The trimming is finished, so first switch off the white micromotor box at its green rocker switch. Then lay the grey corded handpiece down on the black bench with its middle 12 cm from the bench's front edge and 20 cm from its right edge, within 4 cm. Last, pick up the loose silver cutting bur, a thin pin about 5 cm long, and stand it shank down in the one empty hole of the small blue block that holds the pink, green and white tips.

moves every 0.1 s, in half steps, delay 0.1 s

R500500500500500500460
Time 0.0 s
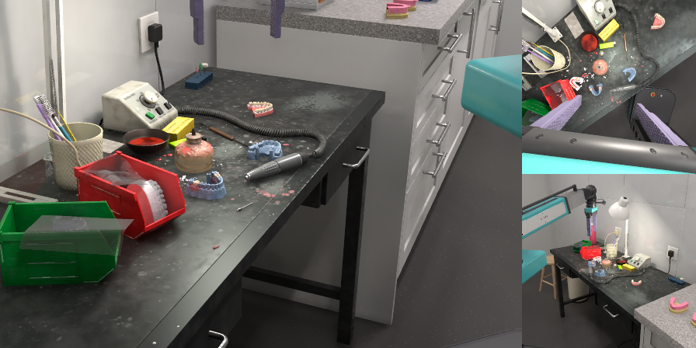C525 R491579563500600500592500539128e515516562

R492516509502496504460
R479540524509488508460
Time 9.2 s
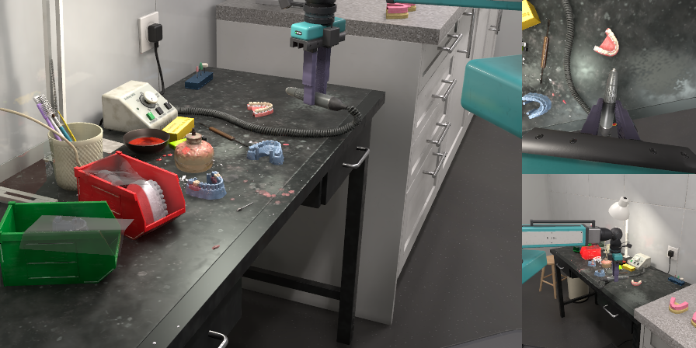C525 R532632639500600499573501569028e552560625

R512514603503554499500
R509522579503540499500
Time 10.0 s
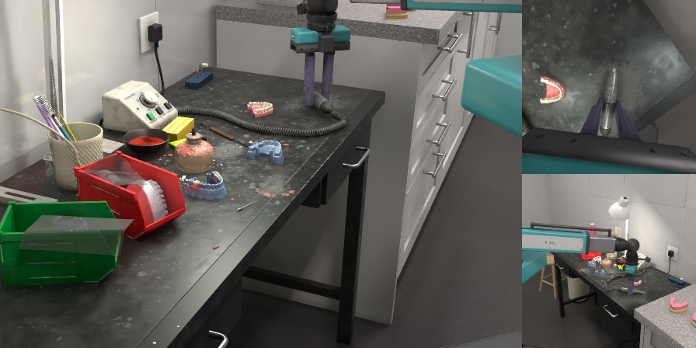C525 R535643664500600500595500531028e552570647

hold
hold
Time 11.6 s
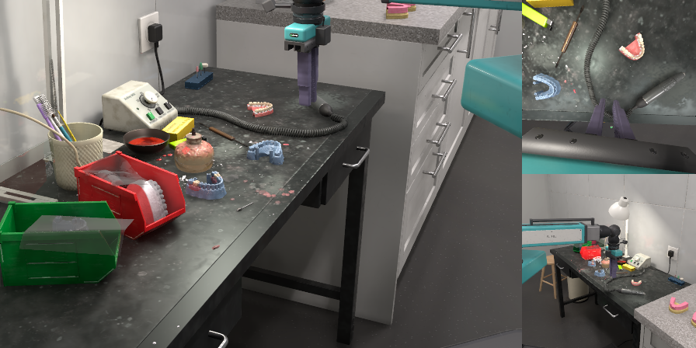C525 R526630625505600500541498591018e545559613

R468502377500436486500
R466504380502440482500
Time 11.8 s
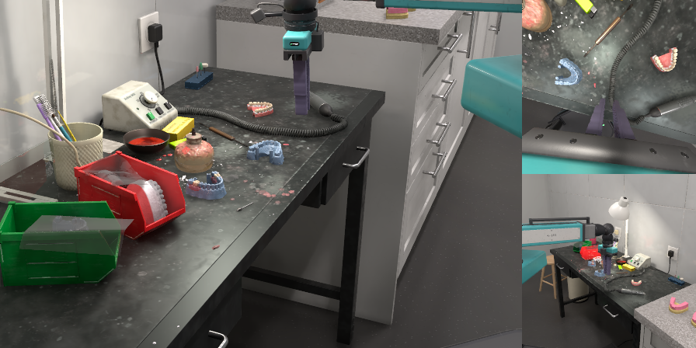C525 R523630612508600502515497599018e540559601

R463506380505444479500
R462506382507446478500
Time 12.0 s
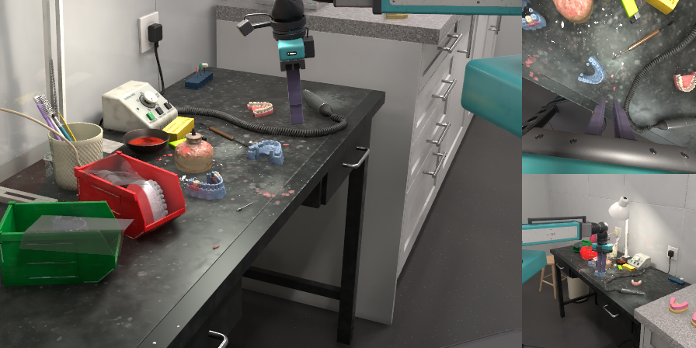C525 R519631599514599506493495600018e534560588

R461504384509450477500
R459504385510454475500
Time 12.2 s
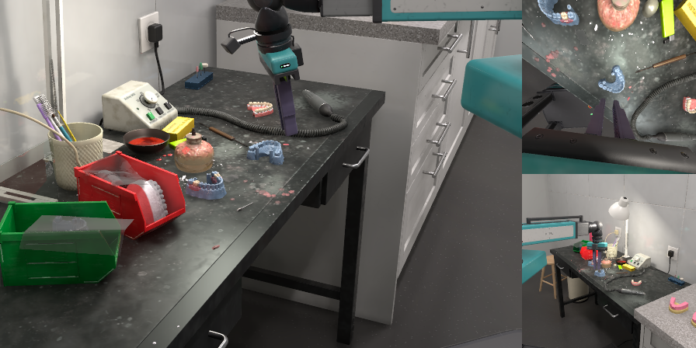C525 R515631587520597512473493596018e526561574

R457504386510456475500
R457506386511456473500
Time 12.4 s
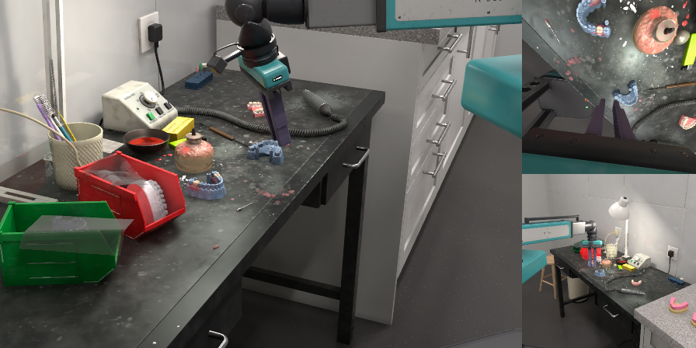C525 R511632575526594520456493589018e517563560

R456506388512458475500
R458508391512460475500
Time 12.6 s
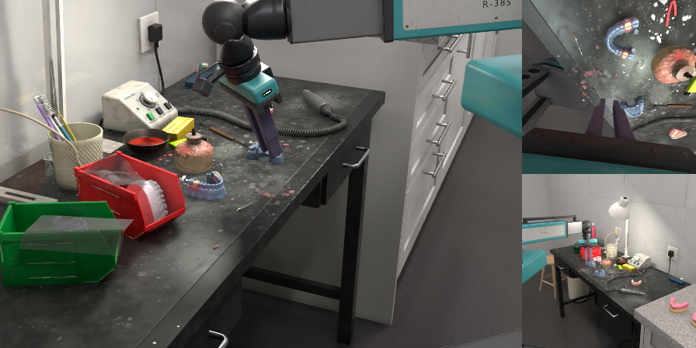C525 R506632563531591529441494581018e509566544

R461512401513464477500
R470522419511476481500
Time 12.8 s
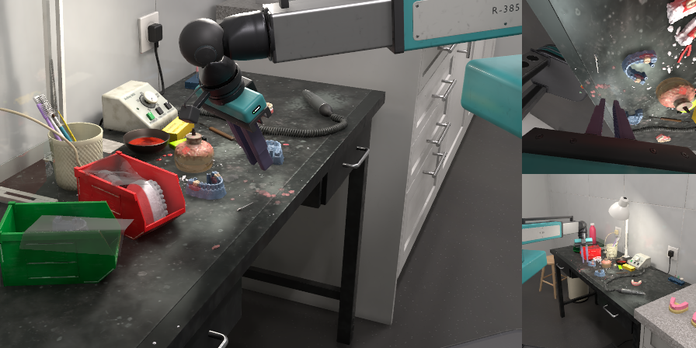C525 R502633551534586538429497571018e502570529

R478528439510488485500
R487530459508496491500
